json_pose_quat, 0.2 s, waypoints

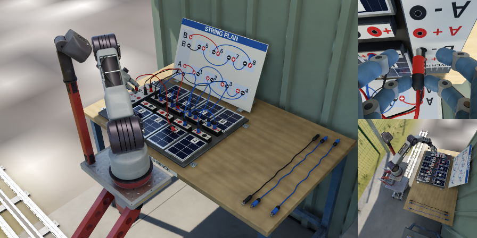R 704 588 128, 57 -4 -82, 6 100 -1, 43, tips 18 -29 147, 18 30 147, -18 15 145, -18 -13 145. Camera -415 -1007 1267, 55 60 -58, 71 -70 -6
{"arm": {"position": [0.704, 0.588, 0.128], "rotation": [0.302, 0.028, 0.953, -0.014], "gripper": 0.043, "thumb": [0.018, -0.029, 0.147], "index": [0.018, 0.030, 0.147], "middle": [-0.018, 0.015, 0.145], "ring": [-0.018, -0.013, 0.145]}}

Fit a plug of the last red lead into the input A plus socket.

{"arm": {"position": [0.711, 0.592, 0.107], "rotation": [0.301, 0.029, 0.953, -0.017], "middle": [-0.018, -0.004, 0.136], "ring": [-0.018, 0.005, 0.136]}}
